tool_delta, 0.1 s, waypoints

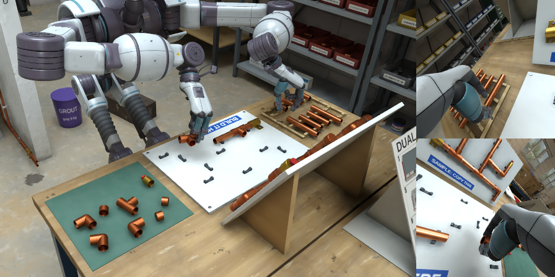R -12 719 1055, -14 98 -11, 38 -5 -92, 9, tips 21 37 153, 23 78 154, 9 55 79. L 322 716 1255, -1 100 0, -99 -1 -11, 14, tips 21 -34 153, 23 -82 155, 8 -54 93. Base. Camera 1607, 2 57 82, 100 -4 0

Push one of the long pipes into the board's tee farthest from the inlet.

R557482497499496476491t502516496i502484495m500500500 L475434498501499473501t500500500i500500500m500500500 B500500500
